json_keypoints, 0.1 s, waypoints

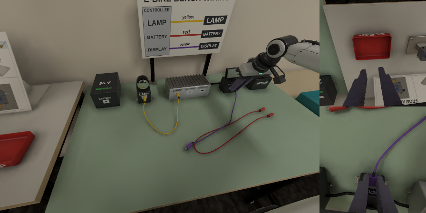R 574 -534 51, 40 -4 -91, 10 99 0, 16. L 439 401 258, 42 0 -91, 0 100 0, 26. Base. Head -16 44. Camera 149 -23 452, 69 -20 -69, -28 -96 0
{"right": {"points": [525.8, -528.5, 160.3, 572.3, -551.5, 50.6, 576.0, -515.7, 50.5]}, "left": {"points": [389.0, 401.2, 366.5, 439.2, 424.2, 257.5, 439.4, 378.1, 257.6]}, "base": [0.0, 0.0, 0.000], "head": [-0.279, 0.767]}

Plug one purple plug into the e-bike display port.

{"right": {"points": [527.5, -528.4, 159.7, 572.7, -557.2, 49.6, 577.3, -508.5, 49.6]}, "base": [0.1, 0.0, 0.000], "head": [-0.281, 0.766]}
